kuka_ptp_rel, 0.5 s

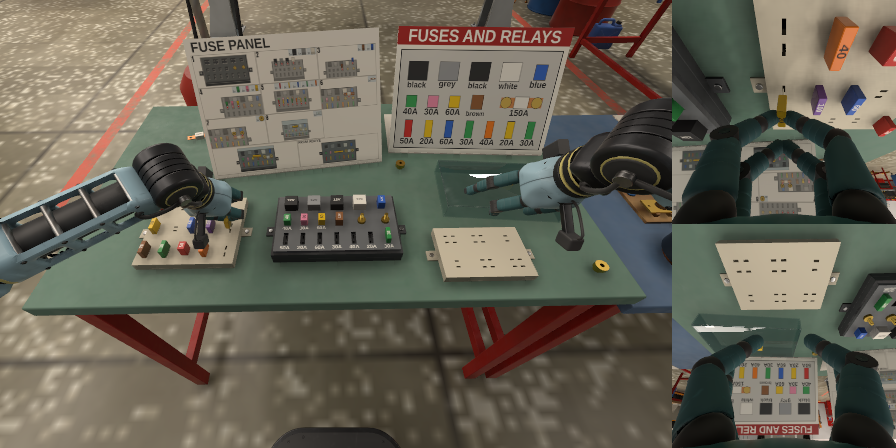R joints 65 80 -58 130 -111 77 138, 474 -295 170, 50 1 -87, -2 100 0, 41, tips 18 -29 131, 19 29 131, -19 66 131, -19 -66 131. L joints 58 56 -66 112 -132 75 145, 544 229 68, 50 1 -87, -2 100 1, 2, tips 18 6 130, 19 -12 131, -19 -6 130, -19 4 130. Torso joints 698. Base. Head 0 52. Camera 129 0 542, 62 0 -78, 0 -100 0

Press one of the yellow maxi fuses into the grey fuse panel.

R: PTP_REL {A1 0.04, A2 -0.05, A3 0.02, A4 -0.04, A5 0.03, A6 0.07, A7 -0.02}
L: PTP_REL {A1 5.30, A2 -12.81, A3 -2.32, A4 0.42, A5 -2.02, A6 10.38, A7 8.89}
L: GRIP(0.0)
